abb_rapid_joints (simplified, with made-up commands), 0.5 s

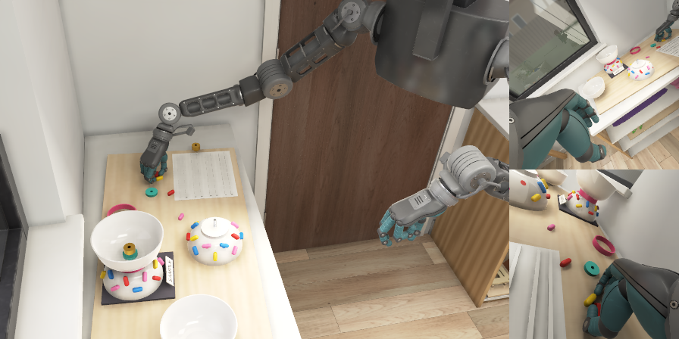R joints 25 33 20 41 53 -55 -61, 546 -617 10, 3 0 -100, 99 16 3, 10, tips 17 28 106, 18 62 108, 6 43 74, -10 41 65. L joints 41 42 -29 106 61 -81 -3, 565 204 314, 0 0 -100, -77 64 0, 40, tips 15 -19 125, 23 -74 125, 6 -74 125, -10 -40 66. Torso joints 458. Base. Camera 1455 454 1183, -62 -46 -63, -62 78 4
T_ROB_R: MoveAbsJ [24.9,32.8,20.4,41.0,52.6,-54.6,-61.3], v10, fine, tool0;
T_ROB_R: g_MoveTo 10.1;
T_ROB_R: Set_thumb [17.4,27.7,106.1];
T_ROB_R: Set_index [17.8,62.5,107.9];
T_ROB_R: Set_middle [6.2,43.1,73.8];
T_ROB_R: Set_ring [-9.8,40.7,65.4];
T_ROB_L: MoveAbsJ [40.9,42.0,-29.5,106.1,61.1,-80.7,-2.5], v10, fine, tool0;
T_ROB_L: g_MoveTo 40.1;
T_ROB_L: Set_thumb [14.7,-19.2,124.6];
T_ROB_L: Set_index [23.3,-74.1,125.4];
T_ROB_L: Set_middle [6.1,-74.5,124.8];
T_ROB_L: Set_ring [-10.2,-40.3,66.2];
Set_torso [458.4];
Set_base [0.0,0.0,0.0];

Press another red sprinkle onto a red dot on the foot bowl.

T_ROB_R: MoveAbsJ [23.7,32.9,20.5,44.0,52.2,-55.8,-59.3], v30, fine, tool0;
T_ROB_R: g_MoveTo 5.1;
T_ROB_R: Set_thumb [17.4,33.8,106.2];
T_ROB_R: Set_index [17.5,65.1,108.0];
T_ROB_R: Set_middle [6.2,43.2,73.2];
T_ROB_R: Set_ring [-9.8,40.7,65.5];
T_ROB_L: g_MoveTo 39.8;
T_ROB_L: Set_thumb [14.7,-19.5,123.9];
T_ROB_L: Set_index [23.3,-74.3,125.5];
T_ROB_L: Set_middle [6.0,-74.7,124.9];
T_ROB_L: Set_ring [-10.3,-40.3,65.7];
